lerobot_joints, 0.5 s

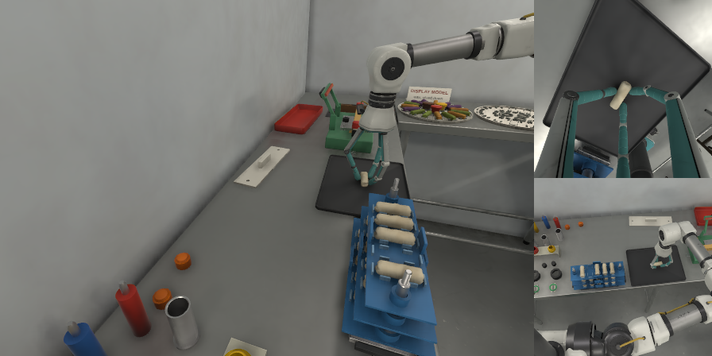R joints 118 76 -121 95 -86 80 8, 499 -440 20, 0 0 -100, -99 -15 0, 28, tips 0 -21 200, 17 10 199, -18 11 199. Torso joints 260. Base. Camera 488 263 414, 35 -78 -52, -92 -40 -2
{"j1.pos": 118.5, "j2.pos": 76.0, "j3.pos": -121.0, "j4.pos": 94.7, "j5.pos": -85.9, "j6.pos": 79.9, "j7.pos": 8.1, "grip.pos": 16, "thumb_x.pos": 0.0, "thumb_y.pos": -20.6, "thumb_z.pos": 199.6, "index_x.pos": 17.1, "index_y.pos": 10.4, "index_z.pos": 199.3, "middle_x.pos": -17.6, "middle_y.pos": 10.7, "middle_z.pos": 199.4, "t1.pos": 259.6, "forward.pos": 0.0, "left.pos": 0.0, "turn_left.pos": 0.0}

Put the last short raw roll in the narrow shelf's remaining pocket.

{"j1.pos": 120.7, "j2.pos": 76.6, "j3.pos": -119.4, "j4.pos": 96.5, "j5.pos": -86.0, "j6.pos": 82.9, "j7.pos": 9.9, "grip.pos": 5, "thumb_x.pos": 0.0, "thumb_y.pos": -15.4, "thumb_z.pos": 197.7, "index_x.pos": 12.0, "index_y.pos": 7.3, "index_z.pos": 197.3, "middle_x.pos": -12.6, "middle_y.pos": 7.3, "middle_z.pos": 197.4, "t1.pos": 259.6, "forward.pos": 0.0, "left.pos": -0.1, "turn_left.pos": 0.0}
